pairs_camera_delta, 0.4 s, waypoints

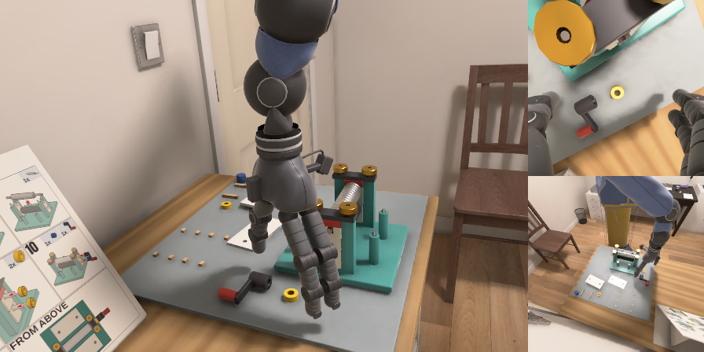R 34 133 626, 8 92 38, 50 30 -82, 149, tips 0 -87 177, 15 85 179, -15 85 179. Camera 429, -8 -92 -38

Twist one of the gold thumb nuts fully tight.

position x=-1 y=-51 z=-20 rotation rx=+0.0 ry=+0.3 rz=-0.1 grip=-31 thumb thumb_x=+0 thumb_y=+14 thumb_z=+0 index index_x=+0 index_y=-19 index_z=+0 middle middle_x=+0 middle_y=-18 middle_z=+0
